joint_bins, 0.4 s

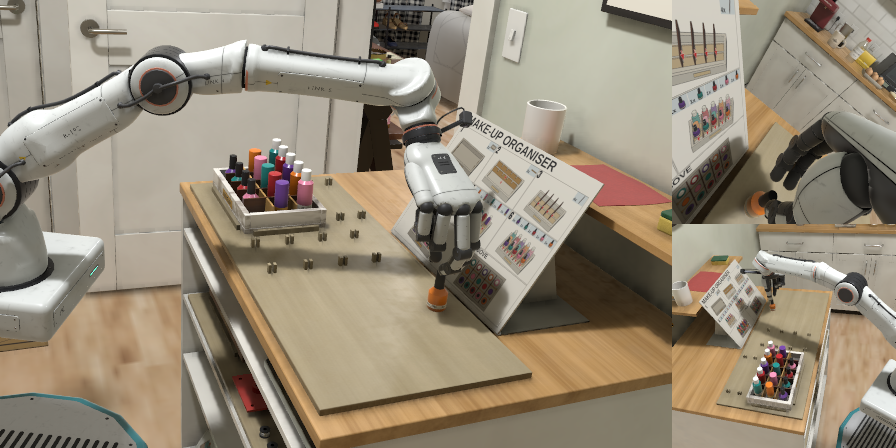R joints -5 49 44 -60 86 46, 849 -42 109, 0 0 -100, 50 -86 0, 23, tips 21 44 177, 33 88 178, 9 89 178, -14 57 94, -30 55 85. Torso joints 361. Camera 702 -1221 668, -3 92 -40, 99 7 8

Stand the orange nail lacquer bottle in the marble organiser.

128 127 135 129 121 135 25 129 133 128 128 124 128 128 125 128 128 128 128 128 128 128 128
